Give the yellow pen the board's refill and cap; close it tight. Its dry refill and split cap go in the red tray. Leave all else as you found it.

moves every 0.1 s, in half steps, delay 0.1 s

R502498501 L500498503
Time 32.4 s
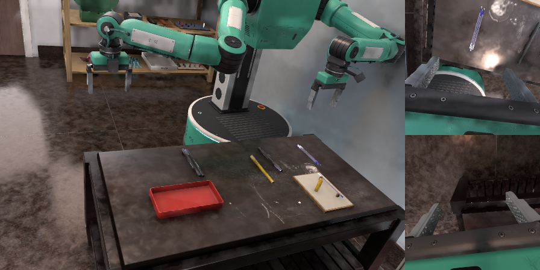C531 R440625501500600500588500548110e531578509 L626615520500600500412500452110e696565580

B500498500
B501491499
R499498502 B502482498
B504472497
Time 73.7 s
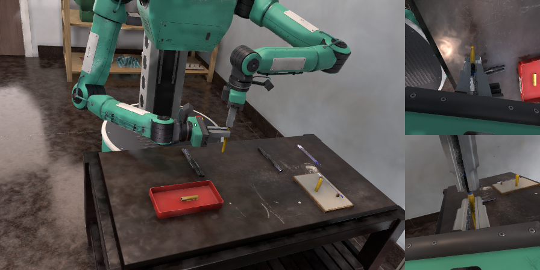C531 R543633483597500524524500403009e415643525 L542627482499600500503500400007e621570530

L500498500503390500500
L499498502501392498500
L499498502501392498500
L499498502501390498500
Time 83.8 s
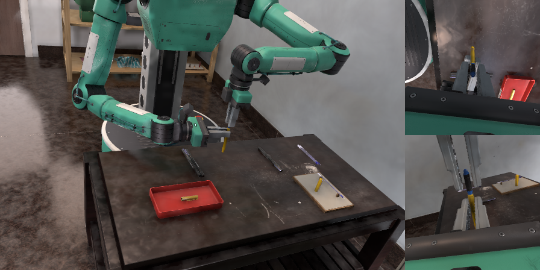C531 R543633482597500524524500403009e415643525 L542626482500600500521500402016e621571530

L500500500500608500500e502476494
L500498500500610500500
L499498502500610500500
L499498502499610502500
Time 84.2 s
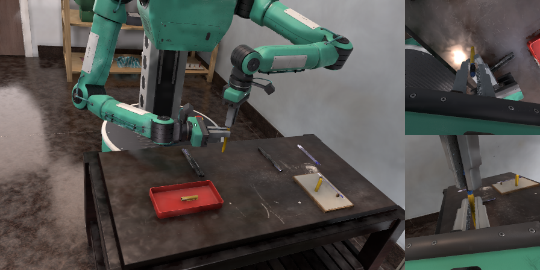C531 R543633482597500524524500403009e415643525 L542627482500600501445500416016e622567529

L500498503499608502500
L502498501497602500500
L500498500498566499500
L499498502500526500500
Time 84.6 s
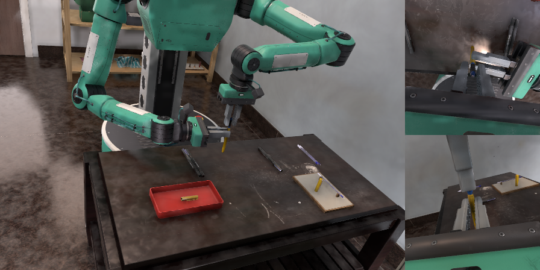C531 R543633482597500524524500403009e415643525 L542627482499600500403499475016e622563529

hold
hold
L500498500500498500485
hold
L500500500498500499500
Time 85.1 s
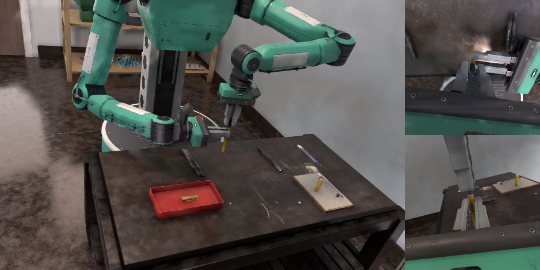C531 R543633482597500524524500403009e415643525 L542626482499600501402499479016e622563529

L500500500498494499500
L499498502500456500500
L499498502500416500500
L499498502500396500500
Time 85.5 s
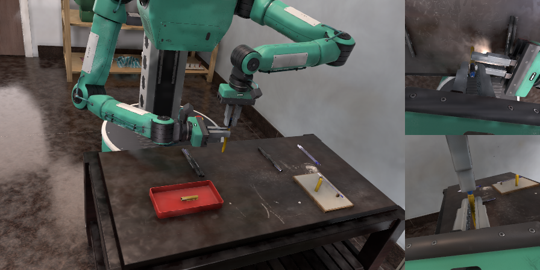C531 R543633482597500524524500403009e415643525 L542627482500600500406500467010e622563529

L499498502502392501500
L500498500502390501500e502512504
L502500501501390498500
L499498502501390498500
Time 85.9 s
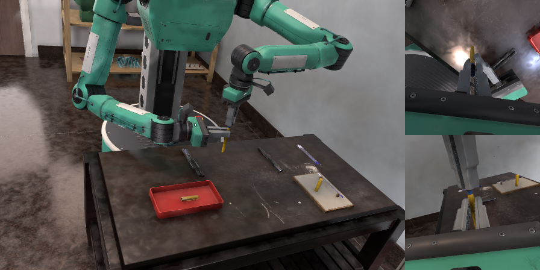C531 R543633482597500524524500403009e415643525 L542627482499600500455500411007e622567529

L499498502500390500500
L499498502500392500500
L499498502500390500500
L499498502500390500500
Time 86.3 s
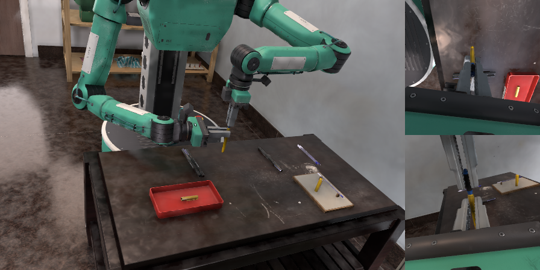C531 R543633482597500524524500403009e415643525 L542626482500600500532500405007e621571530

L499498502500390500500
L499498502502390501500
L499498502502392501500
L499498502500392500500
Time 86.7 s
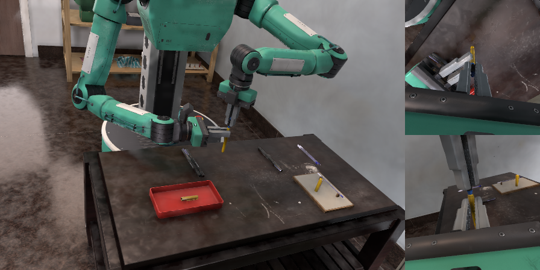C531 R543633482597500524524500403009e415643525 L542626482500600500590500457007e620576531

L499498502500390500500
L499498502502390501500
L499498502502392501500
L500498500501392498500e493520505
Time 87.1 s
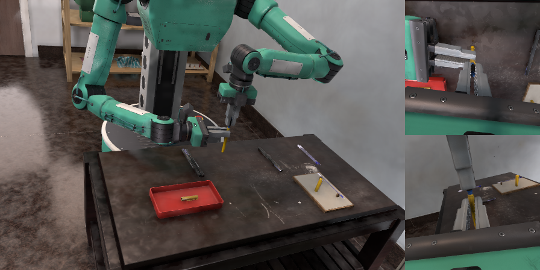C531 R543633482597500524524500403009e415643525 L542626482499600500594501534007e619581533

L499498502501390498500
L499498502500390500500
L499500502500390500500
L500498500502392501500
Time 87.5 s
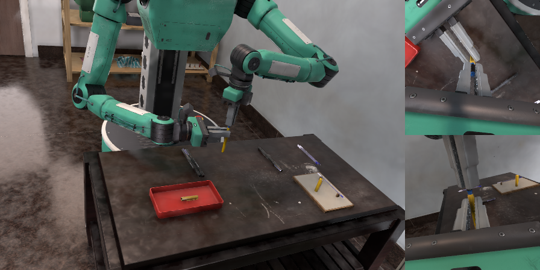C531 R543633482597500524524500403009e415643525 L542626482500600500542500591007e617586534

L499498502502400501500
L499494502500434500500
L499492502
L500492500500496500500
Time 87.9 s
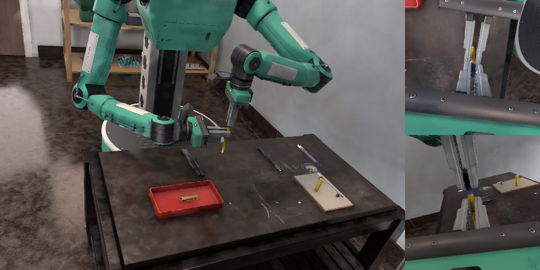C531 R543633482597500524524500403009e415643525 L542626482500600500476500597007e615592535

L500496500
hold
hold
L500490503
L503478503
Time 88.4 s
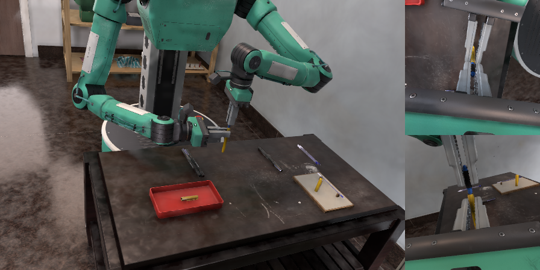C531 R543633482597500524524500403009e415643525 L542625482500600500476500597007e615592535

L503458503e510468488
L504446501e517442480
L515446497500508500500e523440488
L536458492500520500500e531442503
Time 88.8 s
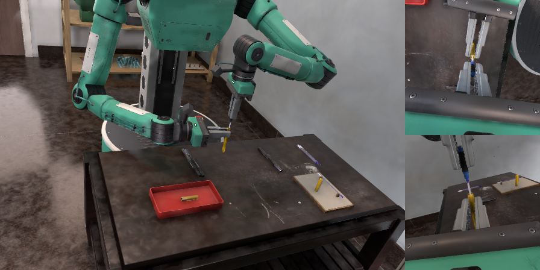C531 R543633482597500524524500403009e415643525 L543618482500600500476500597007e617585533

L571476485500536500500e549440526
L601490478500550500500e557450547
L616498476500560500500
L620500474498562499500
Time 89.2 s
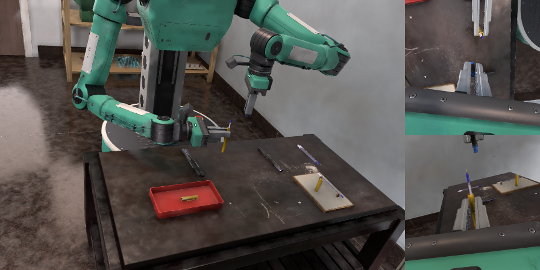C531 R543633482597500524524500403009e415643525 L557612479500600500500500600007e626573538

L620508474498564499500
L617522474498566499500
L610546476498568499500
L599566480498568499500
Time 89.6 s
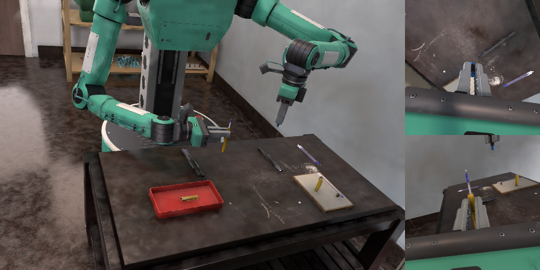C531 R543633482597500524524500403009e415643525 L582615474499600501544500590007e635569549

L589582482498566499500
L582588481498564499500e501528520
L574586485498560499500e497532513
L564580487498552499500
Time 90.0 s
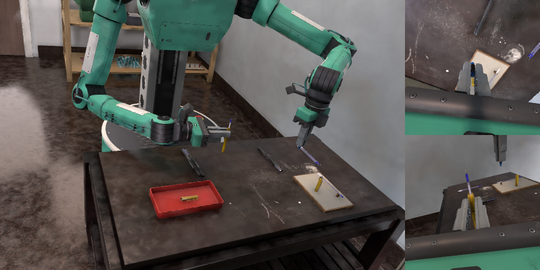C531 R543633482597500524524500403009e415643525 L604633470499600501583500555007e637574556

L545568491498538499500
L524556494498524499500
L510548498498512499500
L504546498
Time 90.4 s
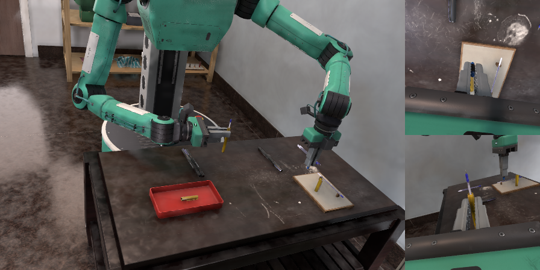C531 R543633482597500524524500403009e415643525 L612645468500600501594500534007e636577556

L500540500500502500500
L499528502
L499512502
hold
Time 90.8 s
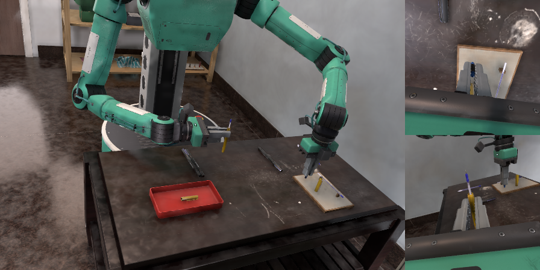C531 R543633482597500524524500403009e415643525 L613654468500600501595500532007e634581556

hold
hold
hold
L497498500
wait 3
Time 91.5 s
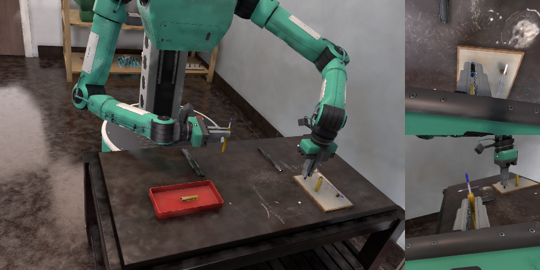C531 R543633482597500524524500403009e415643525 L613655468500600501595500532007e634581556

hold
L500500500
L500502500
L499504502
L499504502
L500504500
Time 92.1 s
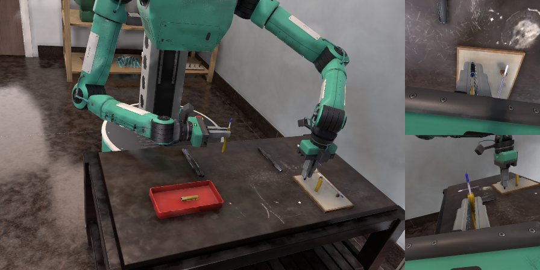C531 R543633482597500524524500403009e415643525 L613655468500600501595500532007e634582556

L499498502
hold
L500498500
hold
hold
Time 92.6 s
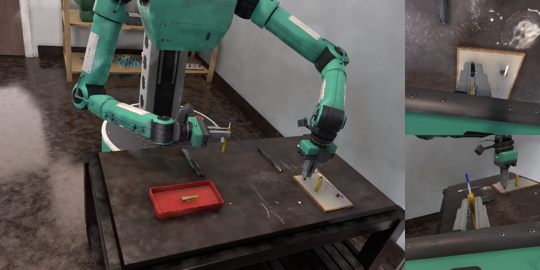C531 R543633482597500524524500403009e415643525 L613655468500600501595500532007e634582556

hold
L499498502498500499513
hold
hold
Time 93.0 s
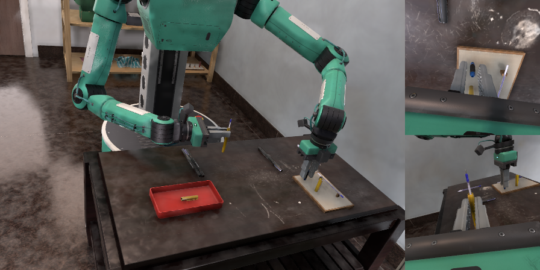C531 R543633482597500524524500403009e415643525 L613656468500600500595500532020e634582556

hold
L498494499
L498482499
L499468502
L499448502500502500500
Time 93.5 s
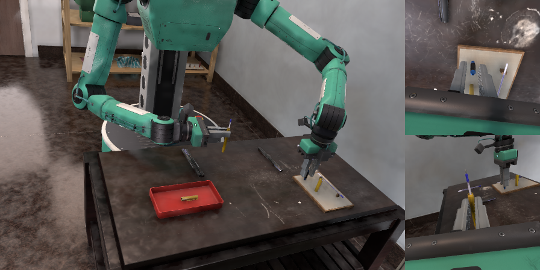C531 R543633482597500524524500403009e415643525 L613653468500600500595500532020e634581556

R499498502502500501500 L493436502498508499500
R499498502509500502500 L478436504494528495500
R499498502520500504500 L461450509492550491500
R500498500536500507500 L451464511491564487500
